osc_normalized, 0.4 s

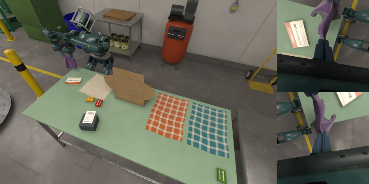R 433 -50 1036, 0 18 -98, 100 1 0, 2. L 432 51 1037, 1 -17 -99, -100 0 -1, 3. Base. Camera 1337 1130 1857, -64 -23 -74, -36 93 2

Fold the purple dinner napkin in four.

[0.000, 0.000, 0.000, 0.000, 0.000, 0.000, 0.92, 0.000, 0.000, 0.000, 0.000, 0.000, 0.000, 0.91, 0.089, 0.341, -0.001]
